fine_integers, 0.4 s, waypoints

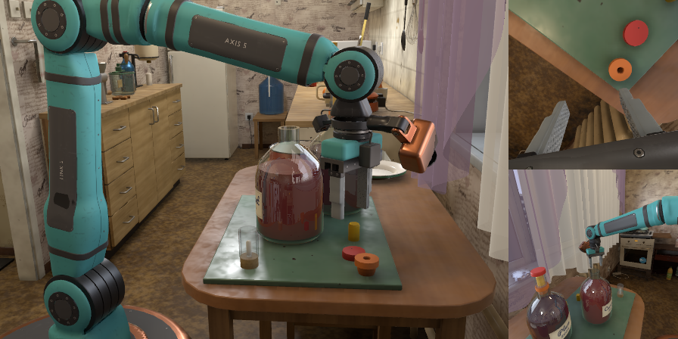R 658 -23 157, 0 0 -100, 47 89 -1, 62. Camera 762 -828 442, -31 91 -26, 95 32 -3
65772,-2292,15710,-7525,-30490,77,6238

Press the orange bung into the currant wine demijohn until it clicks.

68224,2473,9062,-10080,-29738,24,6238
